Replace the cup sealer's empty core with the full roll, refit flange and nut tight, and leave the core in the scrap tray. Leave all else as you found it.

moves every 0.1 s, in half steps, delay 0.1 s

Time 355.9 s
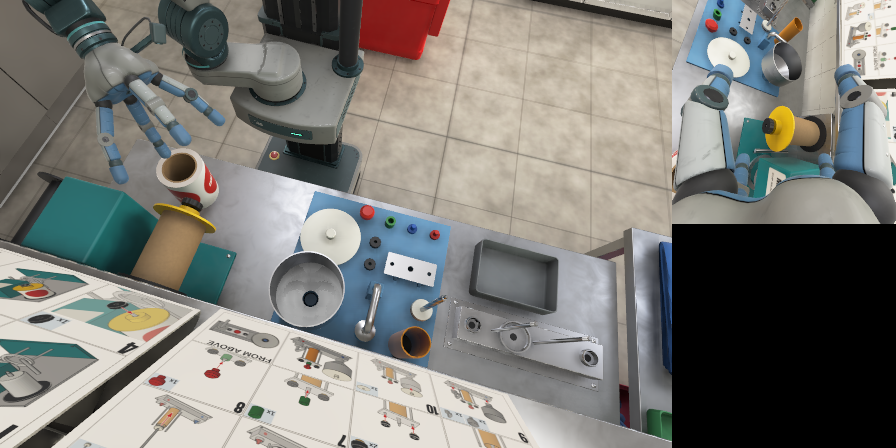C569 R437622332549564440432485428161t500407658i593500658m500593658r407500658e430573428

hold
B499500497
B497500488
B495500476
B492500464
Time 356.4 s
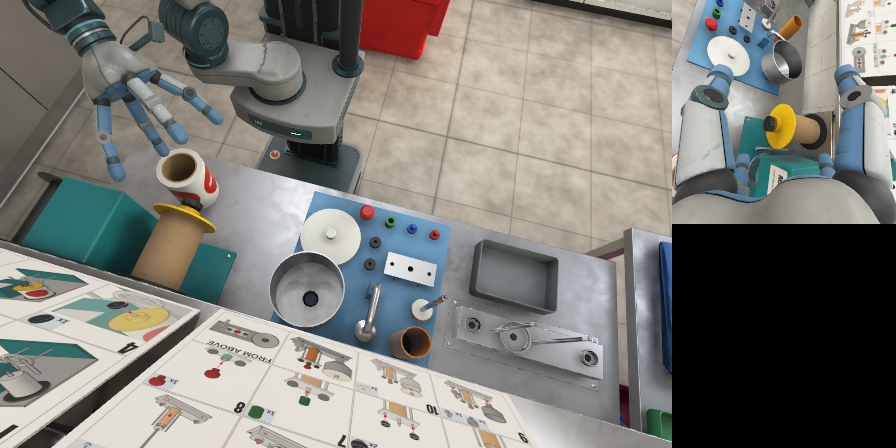C569 R435622333547564439430485430161t500407658i593500658m500593658r407500658e430573430

R499500501 B490500454
B488501444
R499500501 B486501437
B484501431
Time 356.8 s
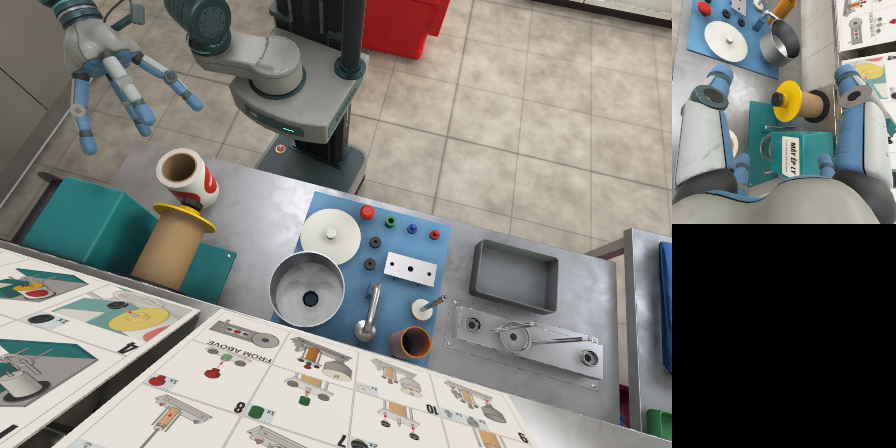C569 R421622344538564433421485441161t500407658i593500658m500593658r407500658e431573439

B483501427
B482501424
B482501423
R500500500 B483501424
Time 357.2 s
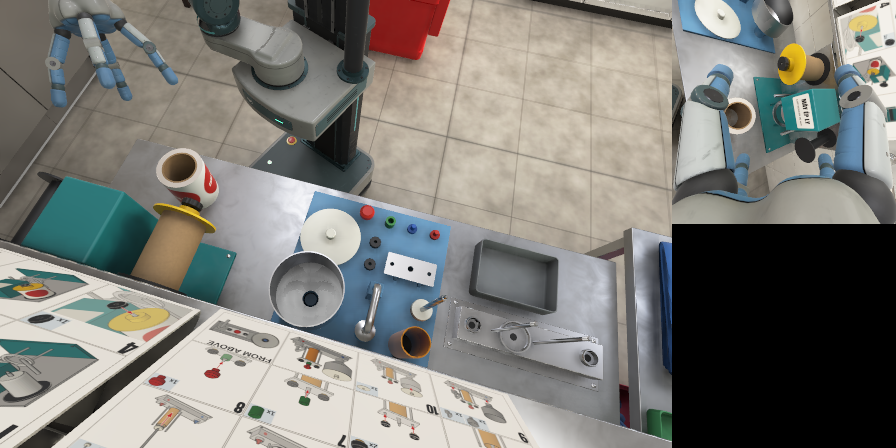C569 R405622365522564426409485460161t500407658i593500658m500593658r407500658e435573455

B483501426
B484501431
B486501438
B488501446
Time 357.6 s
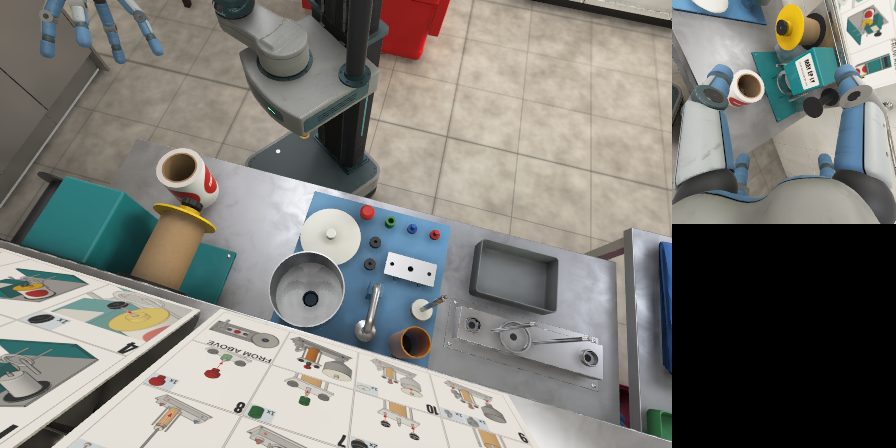C569 R395622386507564423403485479161t500407658i593500658m500593658r407500658e443573470

B489501455
B492501466
R501500499 B495500477
B497500489
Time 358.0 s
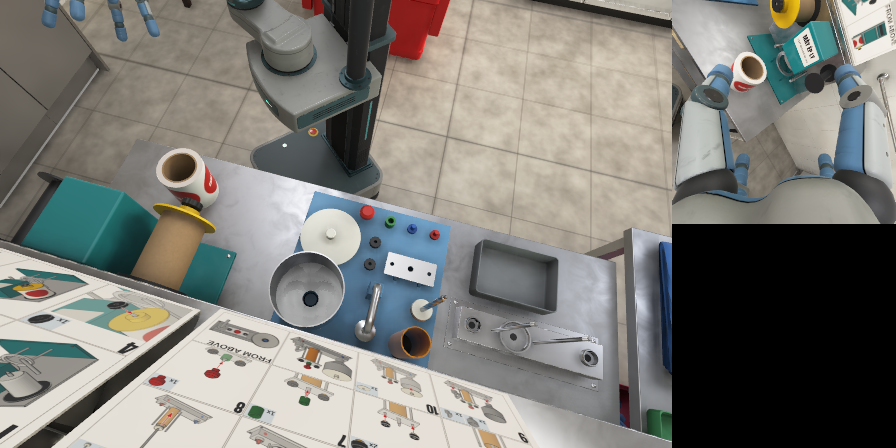C569 R390622403495564423401485494161t500407658i593500658m500593658r407500658e450573478

R500500497 B496500502
B491500517
B482500533
R504498499 B473499548
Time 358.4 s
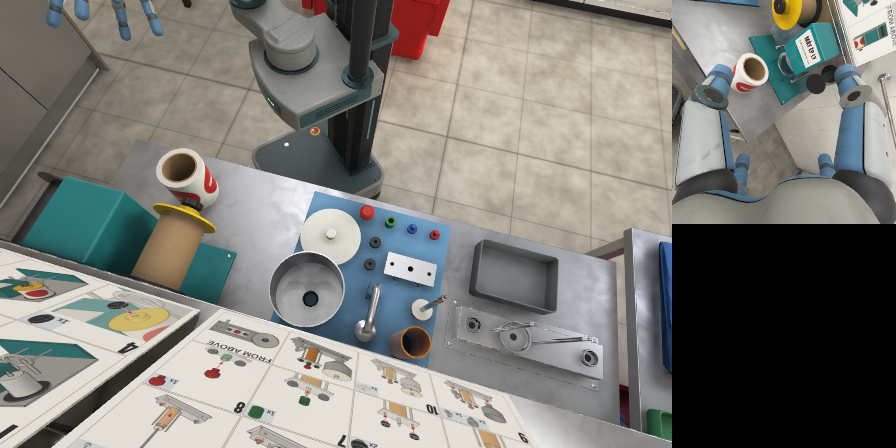C569 R394622402497564423401485492161t500407658i593500658m500593658r407500658e453573479

B466498560
B462498567
R500500500 B460498569
R500500500 B460497570
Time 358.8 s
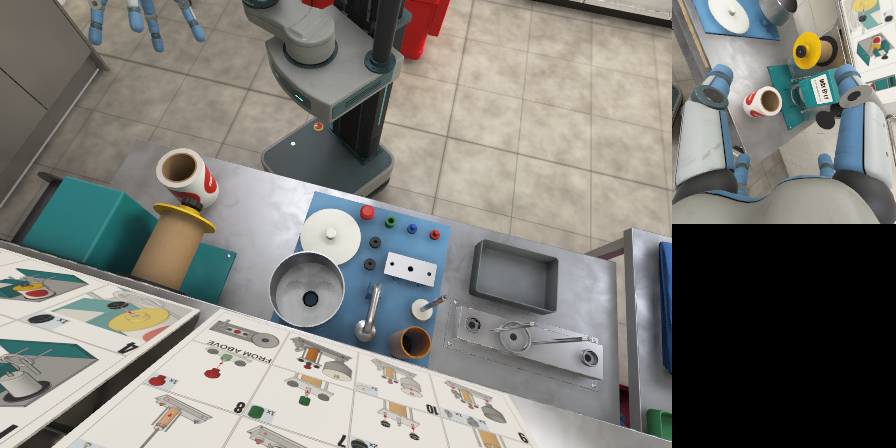C569 R415622395509564424404485476161t500407658i593500658m500593658r407500658e461573480

B462498567
B467498557
B473499545
R497500500 B481499532
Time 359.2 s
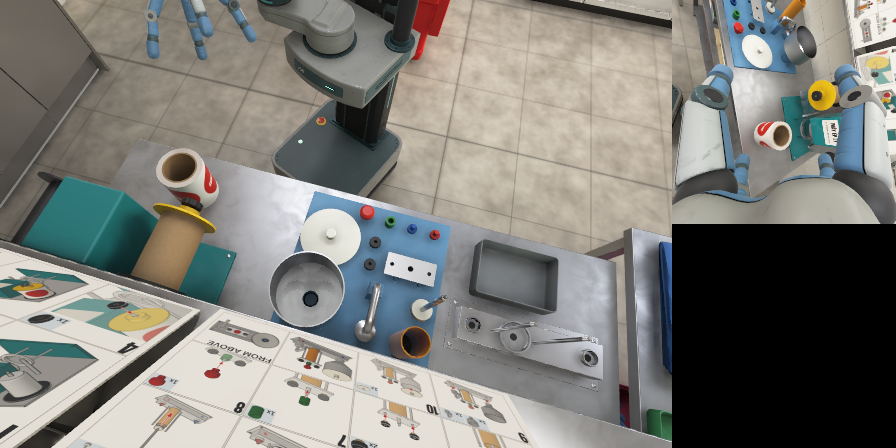C569 R442622391524564427411485458161t500407658i593500658m500593658r407500658e470573484

B490500516
hold
R496502498
hold
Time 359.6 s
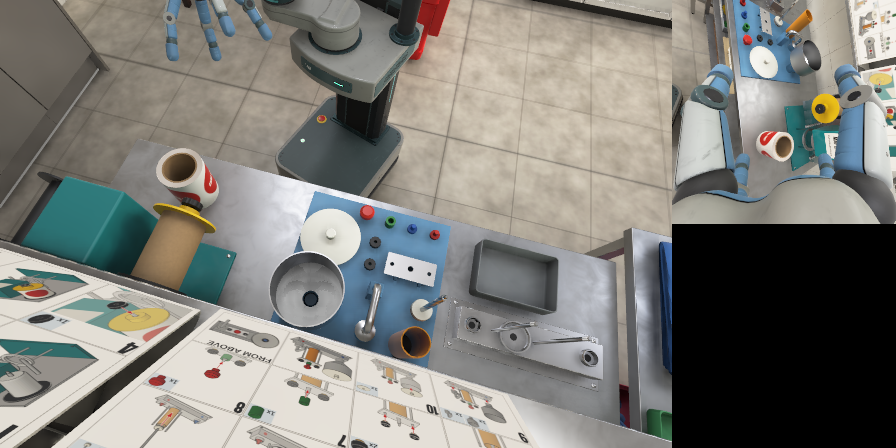C569 R450622391528564428413485452161t500407658i593500658m500593658r407500658e473573485

hold
hold
R499502496497500497500t500501500i499500500m500499500r501500500
R497516476486502485500t500512500i488500500m500488500r512500500
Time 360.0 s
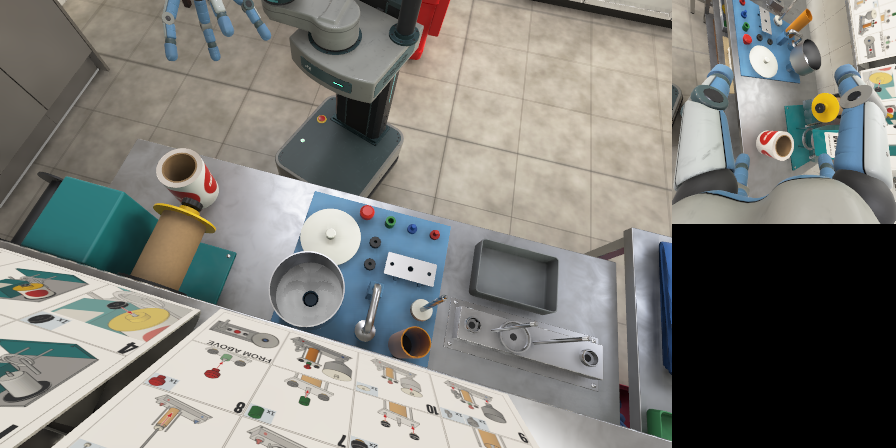C569 R450622391528564428413485453161t500407658i593500658m500593658r407500658e472573485

R492532450471504472500
R488548420457510458500t500511499i489500499m500489499r511500499
R485558402451518448500t500511499i490500499m500490499r510500499
R484562392452530446500t500512500i489500500m500489500r511500500
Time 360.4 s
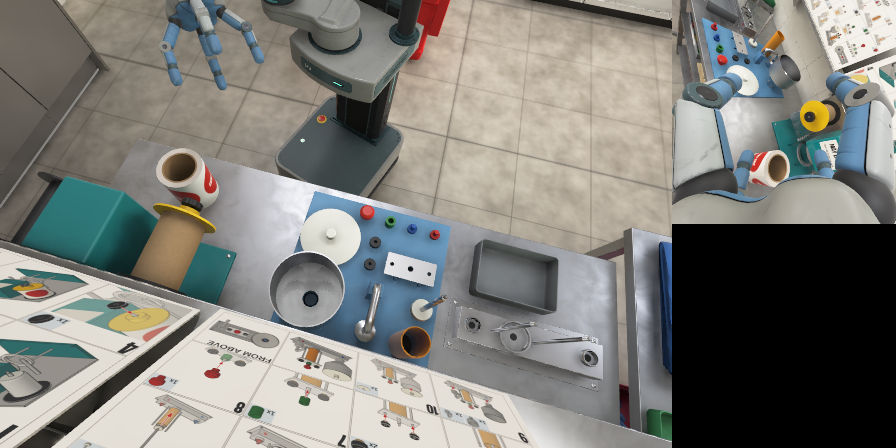C569 R449628378537538415409496459141t500420657i580500658m500580658r420500658e462573478

R482564390459540451500t500513500i488500500m500488500r512500500e391562381
R485564391469550458500t500513500i488500500m500488500r512500500e432572378
R489566392478554465500t500512500i488500500m500488500r512500500e472572365
R491566391488558476500t500512500i488500500m500488500r512500500e509556352
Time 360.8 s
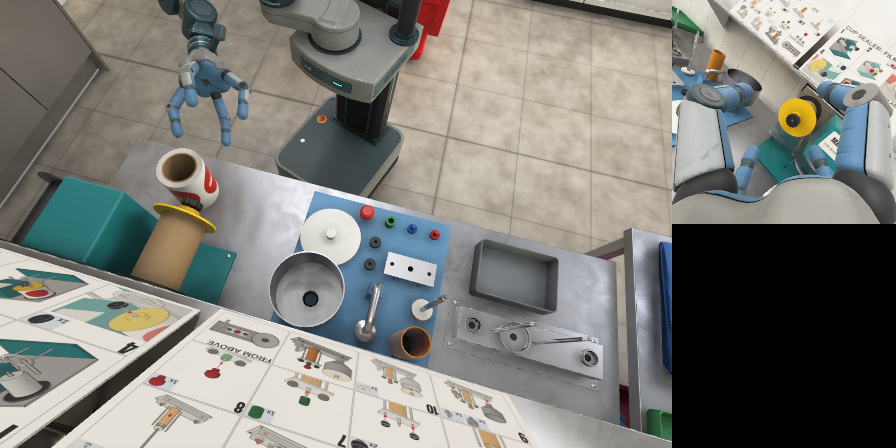C569 R444639357521506402403517481115t500435657i568500658m500568658r432500658e440584455

R492562392493560484500t500512500i488500500m500488500r512500500e538536333
R497546412499552493500t500512500i488500500m500488500r512500500
R498534436501540499500t500512500i488500500m500488500r512500500
R500516465500524500500t500511500i488500500m500488500r512500500
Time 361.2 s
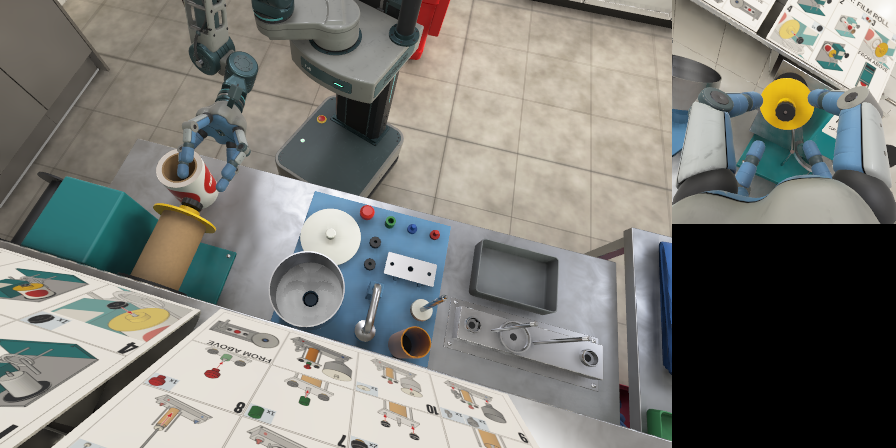C569 R441652334480500402406529519082t500452657i553500658m500553658r447500658e444593423

R500506489t500505500i488500500m500488500r512500500
Rt500504500i495500500m500495500r505500500
Ri495500500m500495500r505500500
Rt500506499i492500498m500492498r508500498
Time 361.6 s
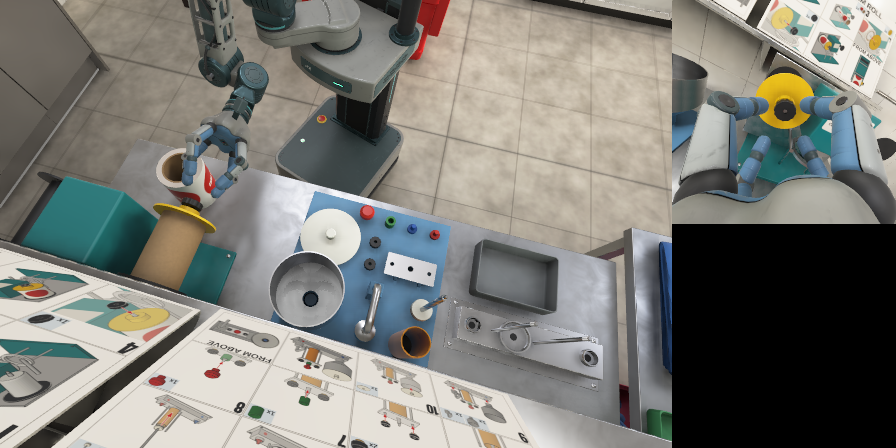C569 R441653332473500404408529526062t500460657i541500658m500542658r459500658e447593413

Rt500501500i498500500m500498500r502500500
R500500500500500497500i499500500m500499500r501500500
R500500494498500489500
R498500489494500476500
